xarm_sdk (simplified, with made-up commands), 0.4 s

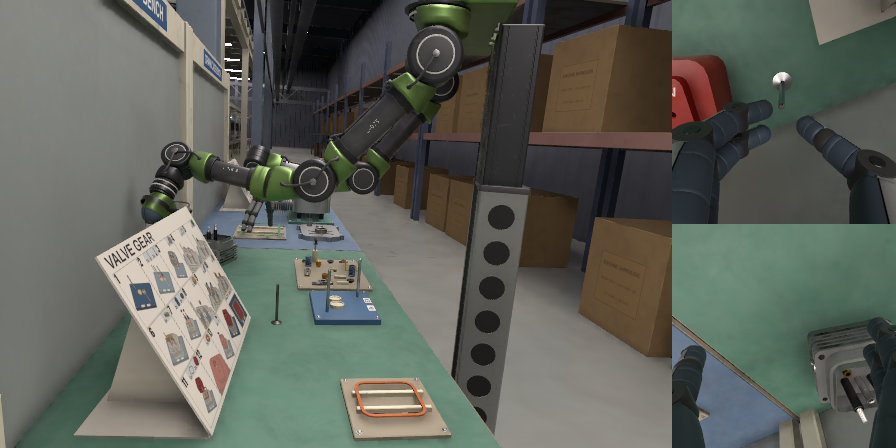R 632 -125 122, 11 2 -99, 17 98 4, 126, tips 0 -75 146, 12 74 147, -12 74 147. L 679 365 130, 0 0 -100, 15 99 0, 20, tips 0 19 146, 12 -18 147, -12 -18 147. Base. Camera 42 1275 437, 22 -96 -19, -97 -23 6
right.set_servo_cartesian([631.6, -124.7, 121.8, 177.6, 6.0, 169.9])
right.set_gripper_position(850)
right.move_thumb(0.0, -74.9, 145.6)
right.move_index(11.5, 73.7, 146.7)
right.move_middle(-11.5, 73.7, 146.7)
left.set_servo_cartesian([678.8, 364.9, 130.2, -179.8, -0.2, 171.7])
left.set_gripper_position(132)
left.move_thumb(0.0, 19.0, 145.5)
left.move_index(11.5, -17.7, 146.7)
left.move_middle(-11.5, -17.7, 146.7)
base.move(0.0, 0.0, 0.0)

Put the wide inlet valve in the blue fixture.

right.set_servo_cartesian([631.3, -124.6, 121.0, 177.6, 6.0, 169.9])
right.move_thumb(0.0, -74.8, 145.6)
right.move_index(11.5, 73.6, 146.8)
right.move_middle(-11.5, 73.6, 146.8)
left.set_servo_cartesian([681.8, 360.6, 93.7, -180.2, -0.1, 171.7])
left.set_gripper_position(138)
left.move_thumb(0.0, 19.3, 145.6)
left.move_index(11.5, -18.0, 147.2)
left.move_middle(-11.5, -18.0, 147.2)
